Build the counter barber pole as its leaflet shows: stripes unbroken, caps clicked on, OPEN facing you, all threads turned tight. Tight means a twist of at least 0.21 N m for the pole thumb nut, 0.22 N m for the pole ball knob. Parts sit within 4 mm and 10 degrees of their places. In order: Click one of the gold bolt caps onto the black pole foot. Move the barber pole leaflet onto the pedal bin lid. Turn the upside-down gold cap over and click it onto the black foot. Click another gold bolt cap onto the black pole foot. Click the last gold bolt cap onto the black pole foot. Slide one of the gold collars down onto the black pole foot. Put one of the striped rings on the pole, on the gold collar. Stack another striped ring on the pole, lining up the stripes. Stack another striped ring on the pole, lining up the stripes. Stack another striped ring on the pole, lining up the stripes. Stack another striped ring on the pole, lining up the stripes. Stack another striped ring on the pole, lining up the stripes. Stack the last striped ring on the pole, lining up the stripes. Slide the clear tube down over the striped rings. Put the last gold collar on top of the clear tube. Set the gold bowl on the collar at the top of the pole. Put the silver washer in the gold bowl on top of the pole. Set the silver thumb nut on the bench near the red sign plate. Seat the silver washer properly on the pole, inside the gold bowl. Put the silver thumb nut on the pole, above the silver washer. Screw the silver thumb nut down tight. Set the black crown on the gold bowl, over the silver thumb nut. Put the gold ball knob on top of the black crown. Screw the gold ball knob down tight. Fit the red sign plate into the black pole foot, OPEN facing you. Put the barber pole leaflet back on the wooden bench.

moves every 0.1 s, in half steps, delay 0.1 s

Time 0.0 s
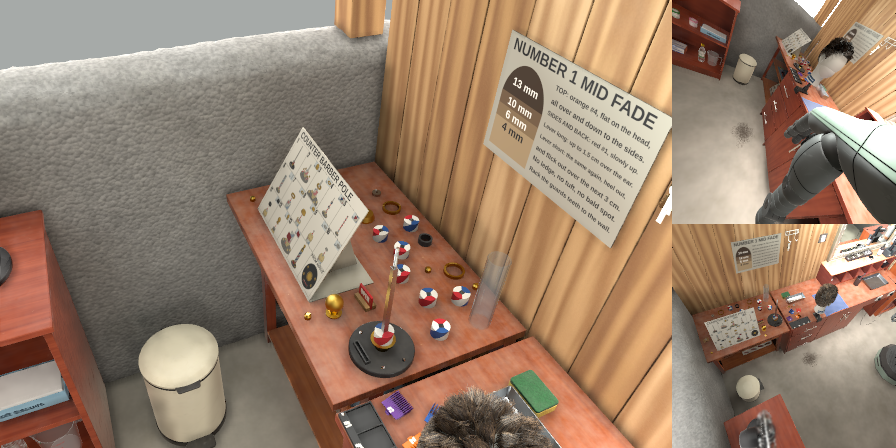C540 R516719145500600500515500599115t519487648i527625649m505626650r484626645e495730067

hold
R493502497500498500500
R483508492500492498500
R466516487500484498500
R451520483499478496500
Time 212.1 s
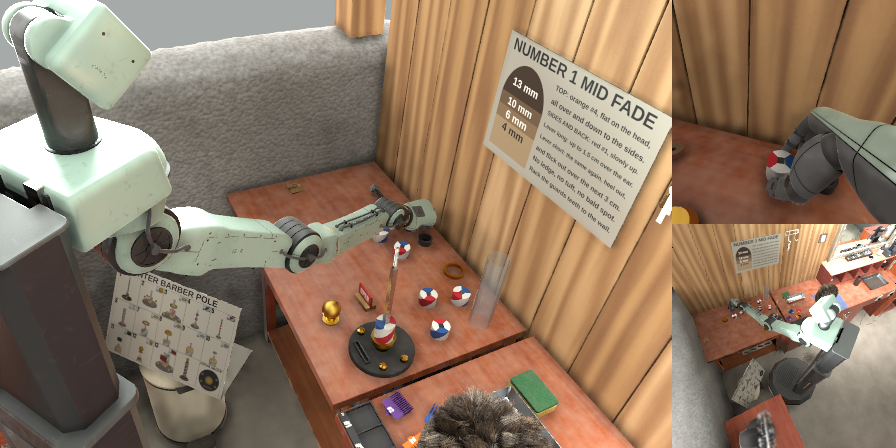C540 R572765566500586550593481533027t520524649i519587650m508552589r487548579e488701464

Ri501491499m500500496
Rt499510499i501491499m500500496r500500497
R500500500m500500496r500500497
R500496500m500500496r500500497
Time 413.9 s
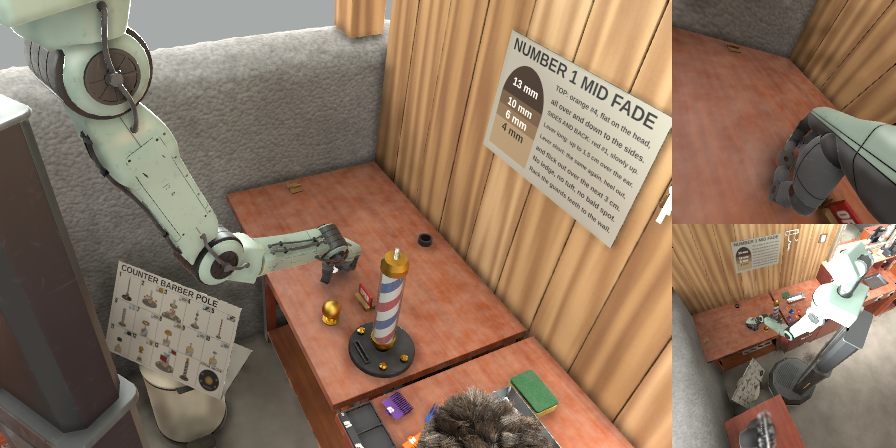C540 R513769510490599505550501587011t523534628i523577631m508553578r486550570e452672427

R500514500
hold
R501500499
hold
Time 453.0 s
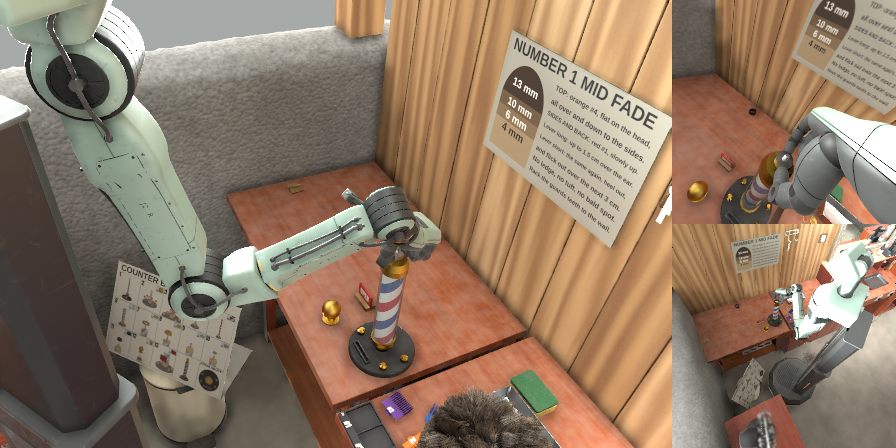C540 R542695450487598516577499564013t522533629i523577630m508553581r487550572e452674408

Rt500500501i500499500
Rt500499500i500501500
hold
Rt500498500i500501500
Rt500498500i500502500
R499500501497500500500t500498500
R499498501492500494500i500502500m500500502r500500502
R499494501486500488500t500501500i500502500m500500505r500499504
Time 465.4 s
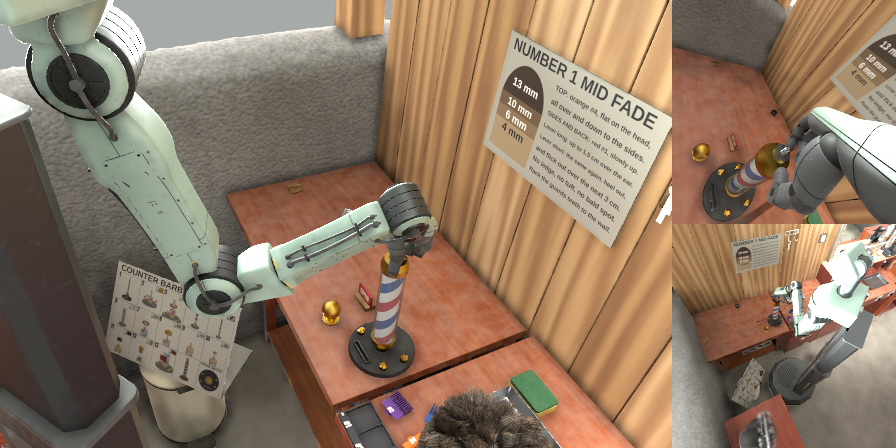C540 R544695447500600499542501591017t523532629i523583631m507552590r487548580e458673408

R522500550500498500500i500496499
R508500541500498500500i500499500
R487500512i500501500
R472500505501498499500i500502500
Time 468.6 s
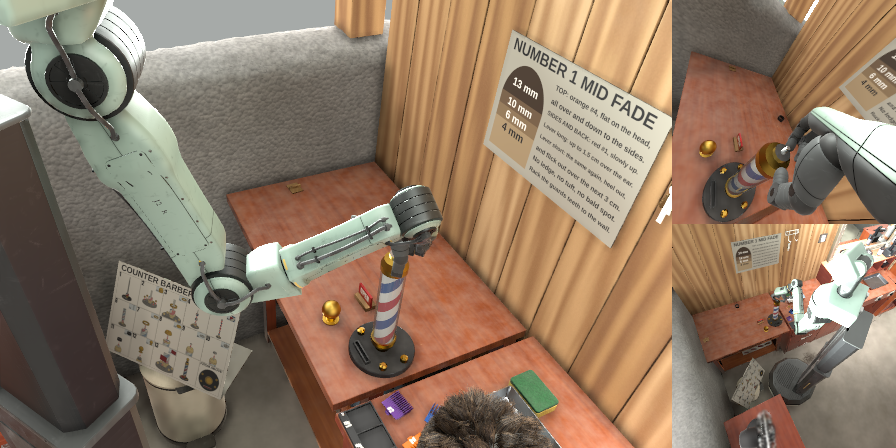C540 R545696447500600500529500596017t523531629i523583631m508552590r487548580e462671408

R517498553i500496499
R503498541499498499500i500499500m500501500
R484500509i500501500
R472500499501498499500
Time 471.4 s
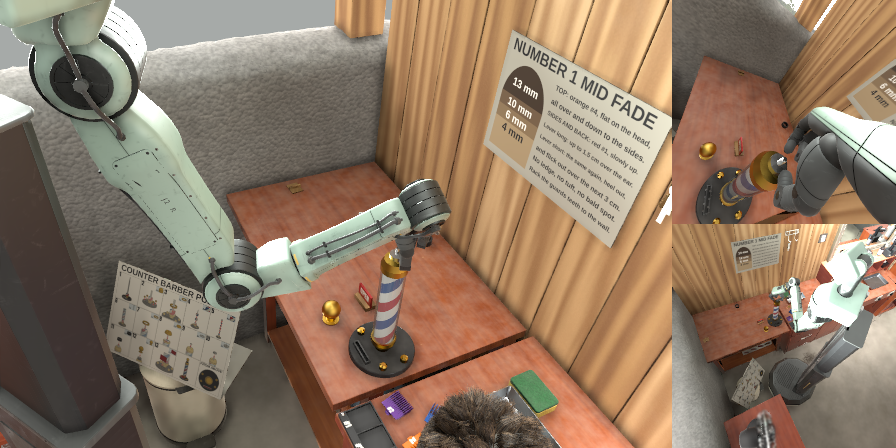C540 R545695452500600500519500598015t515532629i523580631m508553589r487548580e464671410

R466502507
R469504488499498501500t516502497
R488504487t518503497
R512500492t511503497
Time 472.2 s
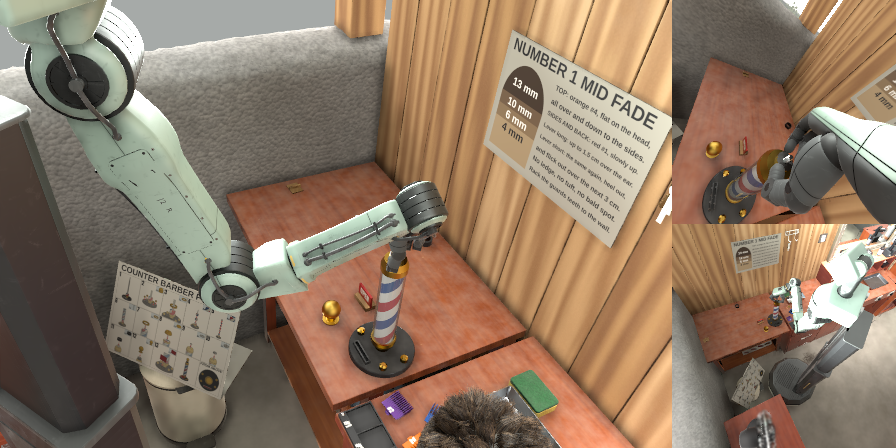C540 R543695451500600500517500599015t531532627i523580630m508553589r487548580e464671410

R497500500501500499500t494499501
R497502500504500499500t496499501
R500506500509500497500t495499501
R501506499507500499500
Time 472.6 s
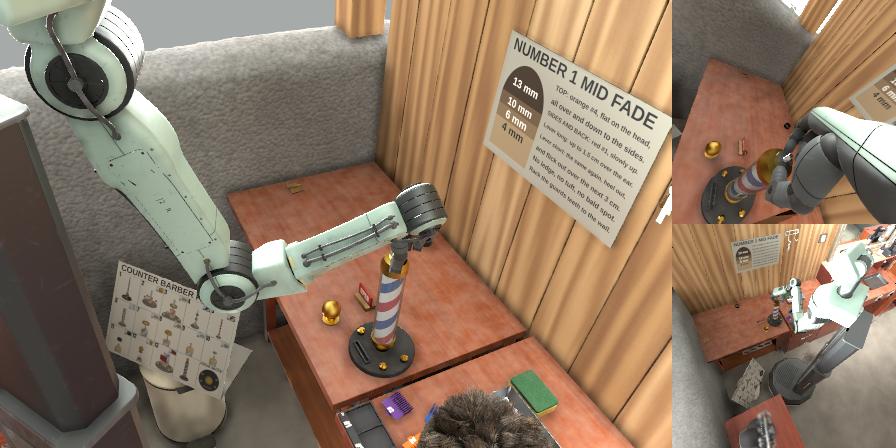C540 R543696450501600502517498598015t525532628i523580630m508553589r487548580e463671409

hold
hold
Rt500501500i500499500
Rt500505500i500495500
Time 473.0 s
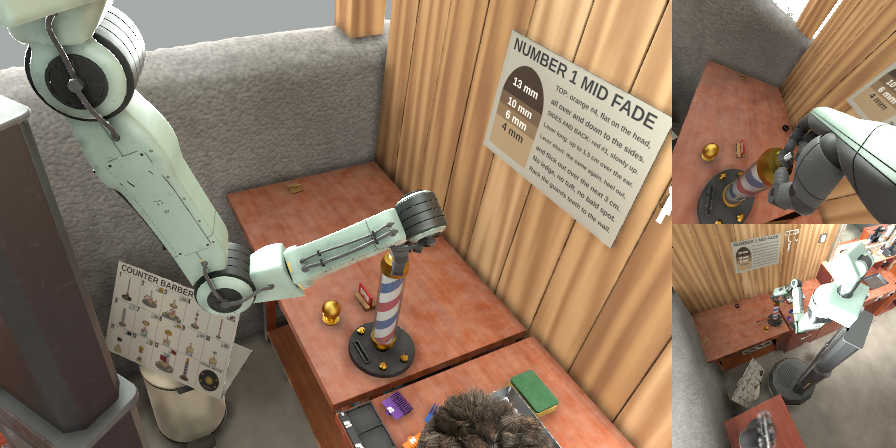C540 R543696450501600504517496598015t522532628i523580630m508553589r487548580e463671409

hold
Rt500502500i500495500
Rt500502499i500497498
Rt501509496i502490495m500500497r500500497
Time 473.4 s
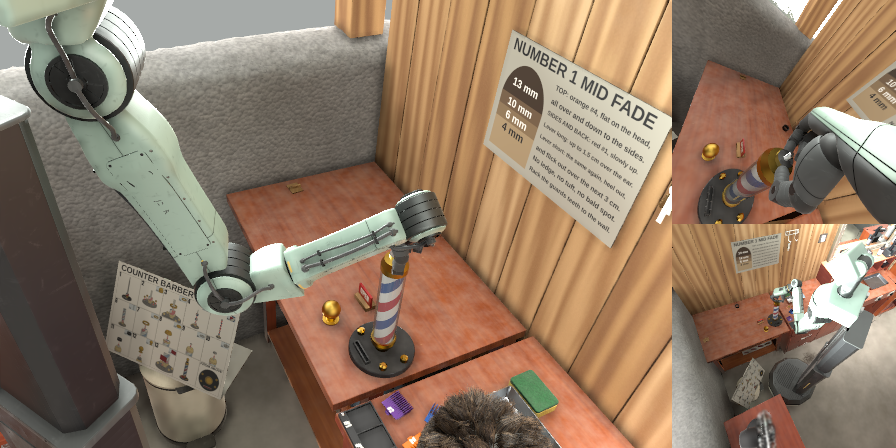C540 R543696450501600504517496598011t522535629i523578631m508553589r487548580e463671409

Rt502516493i503485492m500500496r500500496
Rt502517493i503484492m500500496
Rt502518493i503483492m500500496r500500497
Rm500500496r500500497
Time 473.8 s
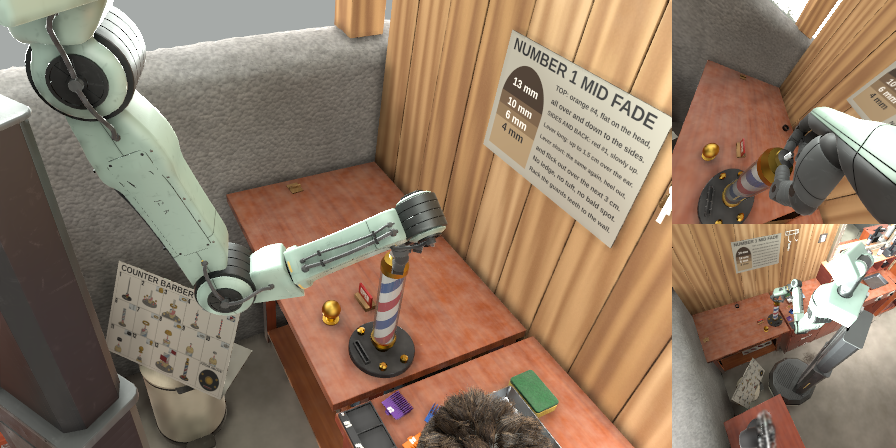C540 R543696450501600504517496598009t523536627i524576629m508553585r487548576e462671409

Rm500500496r500500497
Rm500500496r500501497
Rm500500496r500501497
hold
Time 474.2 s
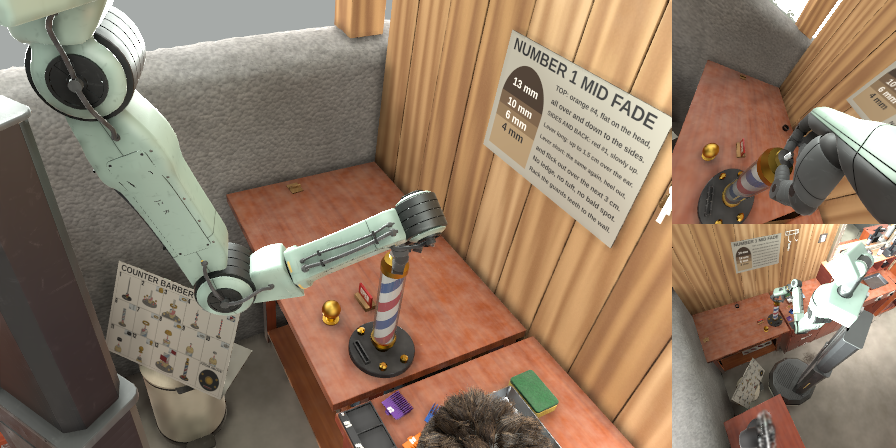C540 R543696450501600504517496598009t523536628i524576630m508553580r487549572e463671409

Rm500501497r500501497
R499500501500504500500
R499498501500516500500
R497498503500530500500r500502499
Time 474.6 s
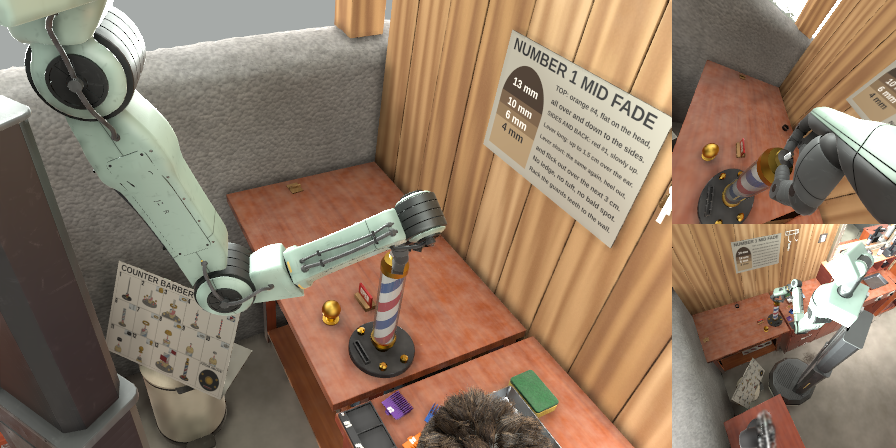C540 R543696450501600504519496598009t522536628i524576630m508554576r487550569e462671409

R497498503500536500500
R499498501500536500500
R499498501500538500500
R500498500500538500500
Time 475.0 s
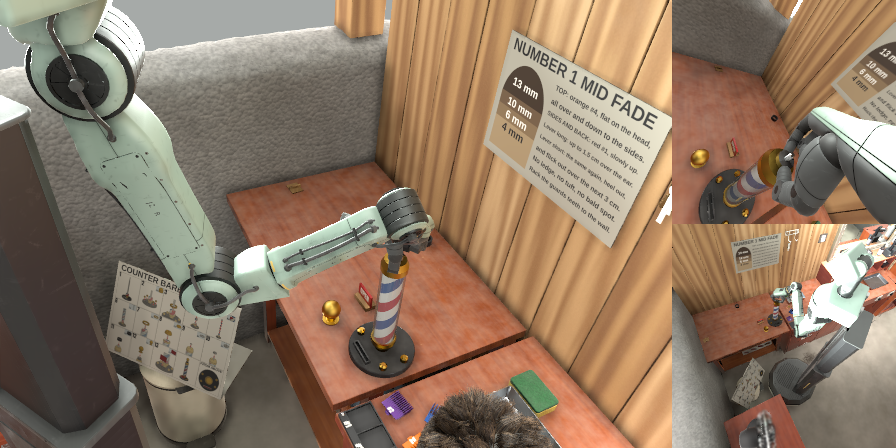C540 R543696450501600504545496589009t518536628i524576630m508554576r487552568e453674408

R500498500500538497500
R500498500500540497500
R500498500500540500500
R500498500500538500500t509518492
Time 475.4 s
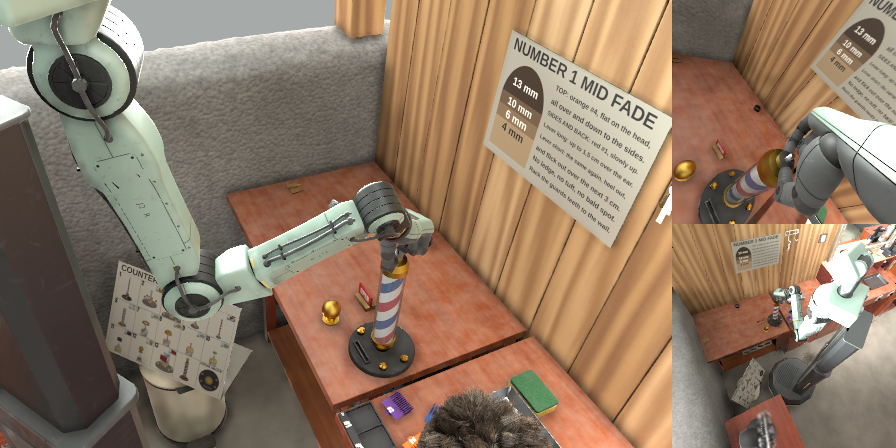C540 R542696450503600503566496575009t517536628i524575630m508554576r487552568e447675408

R500498500499538499500
R499498499499538499500
R500498500500530500500
R500498500500520500500
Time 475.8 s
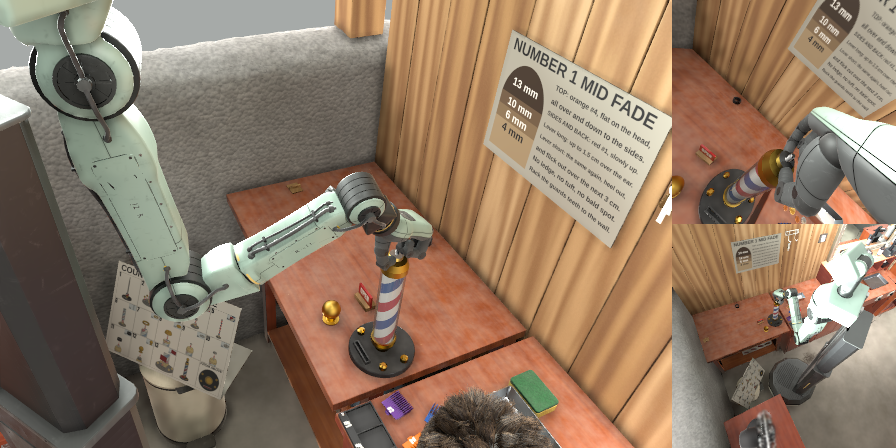C540 R542696450503600502584496554009t516536628i524575630m508554576r487552568e442676408

R500498500501516499500
R500500500501514499500t511518491
R497500503500514500500
R496500507497514500500i503486493
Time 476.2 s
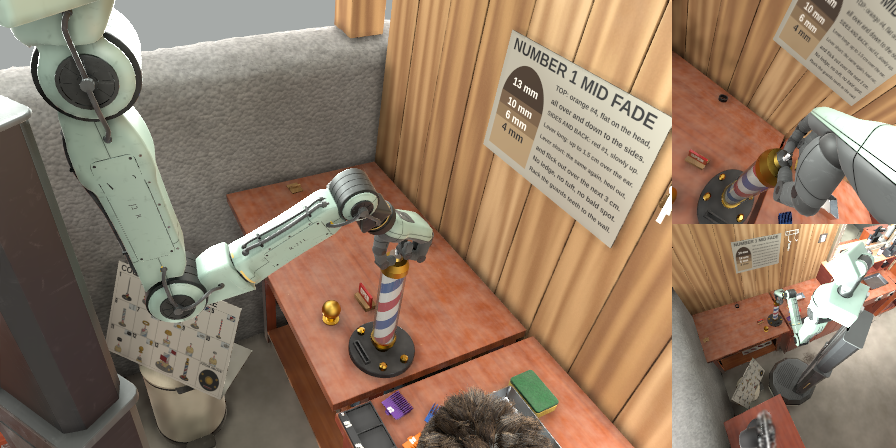C540 R543696449504600503591495542008t519537628i524574629m508554576r487552568e440676408

R494498508497522500500
R493498510500532500500
R494498511500538500500
R495498510499538501500
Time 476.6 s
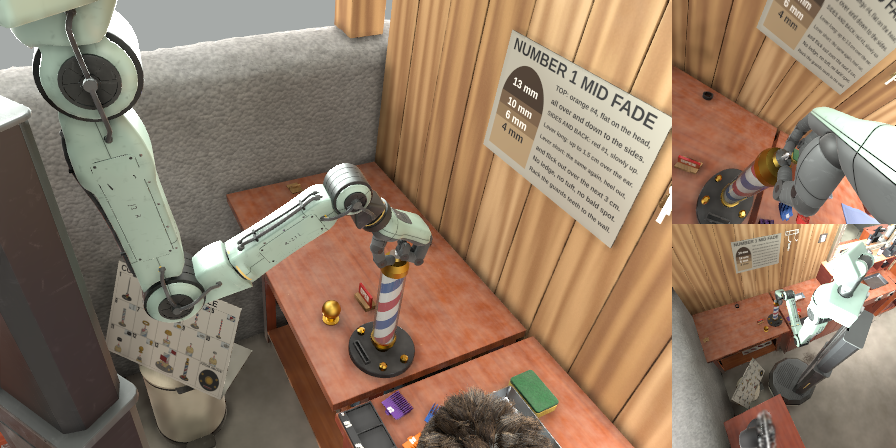C540 R543696448504600502596496527007t518537628i525574629m508554576r487552568e439676409

R494498511497538500500
R494498511499538499500t511517492
R495498513500538500500
R495498513499536501500
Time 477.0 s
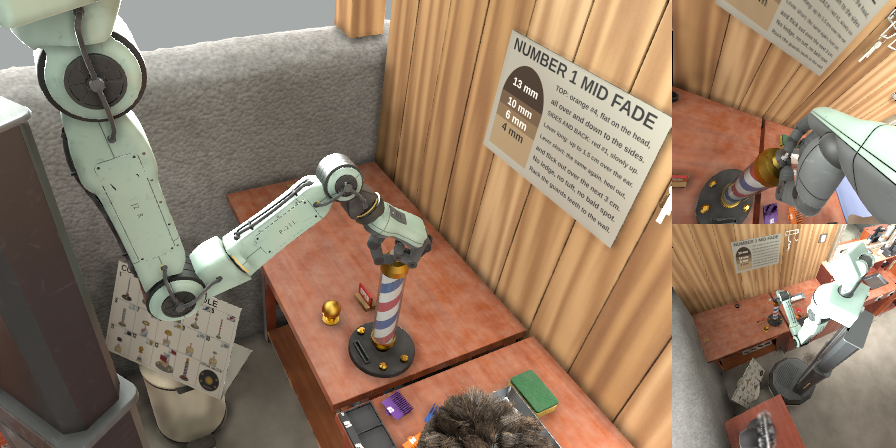C540 R542696448505600501600495499006t516539627i525574629m508554576r487552568e439676410

R497498517497526500500t508514494i502486493
R499498520497518500500t507516493i502484493
R499498520499514501500
R499498520499512501500
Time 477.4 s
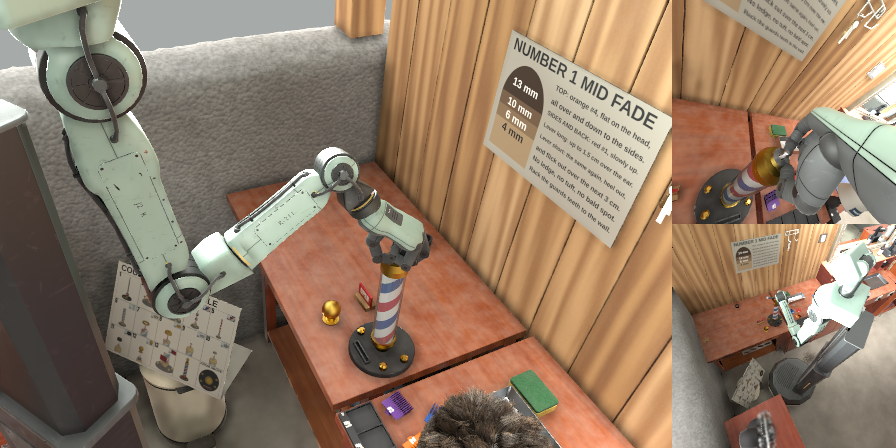C540 R542696447505600500597495478002t516541627i524571628m508554576r487552568e440676411

R498498518497510500500t509516492i503484492
R498498518497510500500
hold
R499498520499502501500
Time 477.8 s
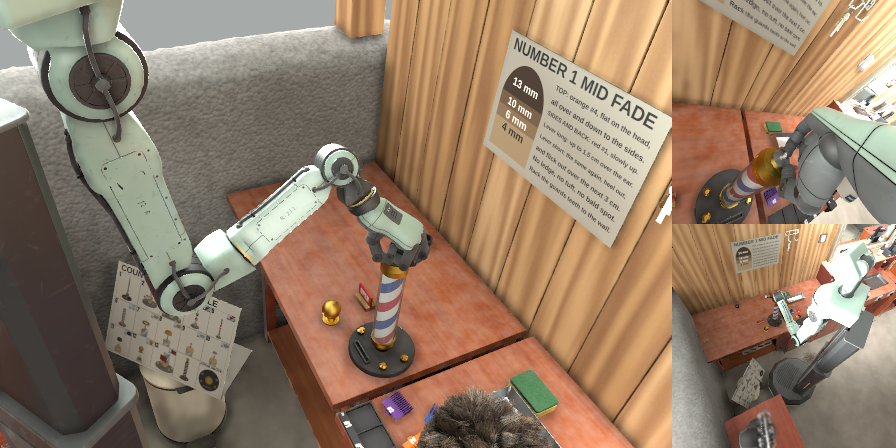C540 R542696447505600499595495469001t514542627i524570629m508554576r487552568e442676413

hold
hold
R500500506500500500500
hold
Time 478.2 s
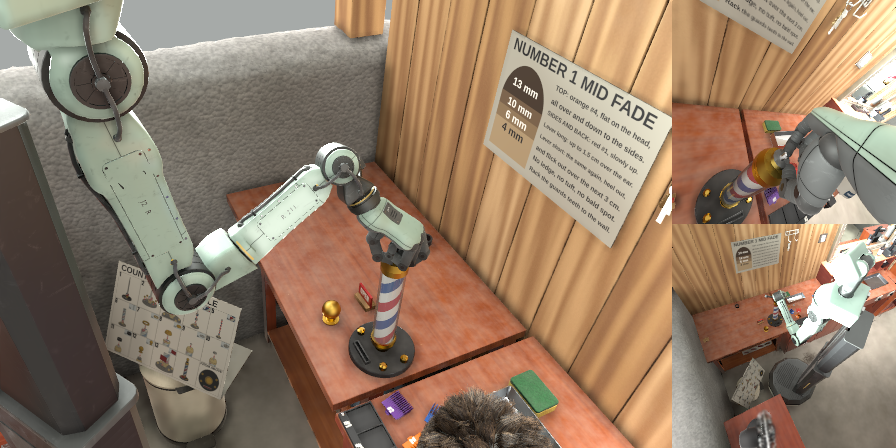C540 R542696447504600500594496467001t514543627i524570629m508554576r487552568e442676413

Rt509515493i503484492
R498500513
hold
Rt508510496i502489494m500500501r500499501
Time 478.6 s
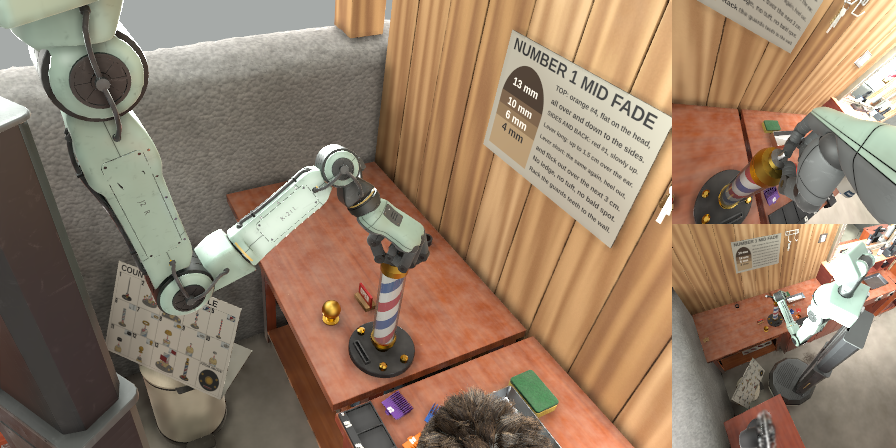C540 R542696446505600500594496467000t515546626i526568629m508554576r487552568e441676412

Rt505498500i499501499m500499506r500498505
Rt504487502i497512501m500498510r500496509
Rt505486503i496514501m500500507r500497509
Rt506486503i497513501m500500507r500499507
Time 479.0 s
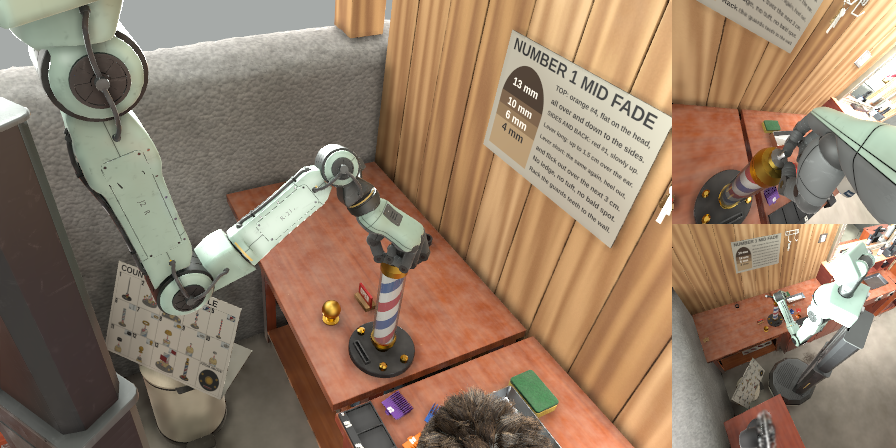C540 R542696446505600500594496467000t515543626i525572629m508552582r487549573e441676412

Rt507489502i499505500m500500505
Rt506492501i500501500
R500502497
R500502503499492501500
